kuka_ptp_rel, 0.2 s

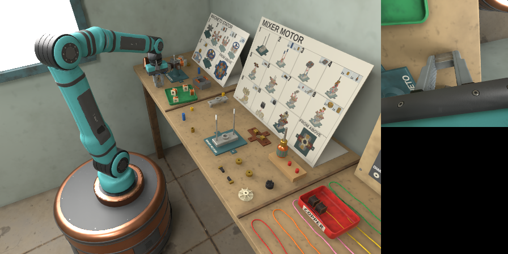R joints -63 -10 125 0 66 -54, 273 408 23, 0 0 -100, -90 -44 0, 28. Camera 545 -952 802, -7 78 -63, 100 3 -7

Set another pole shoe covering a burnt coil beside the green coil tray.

GRIP(39.6)
